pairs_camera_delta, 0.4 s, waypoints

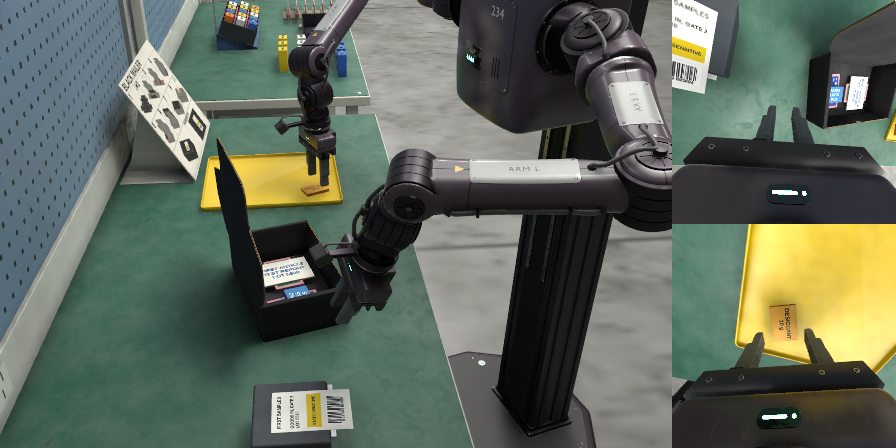R -44 -119 1670, 2 86 52, -46 -45 76, 58. L 9 133 1066, -32 66 68, -25 -75 61, 22. Base. Camera 806, -1 -86 -52

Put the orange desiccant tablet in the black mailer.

R: position x=+0 y=+23 z=+14 rotation rx=-0.1 ry=+0.0 rz=+0.2 | L: position x=+0 y=+0 z=+0 | base forward=+0 left=+0 turn_left=+0.0
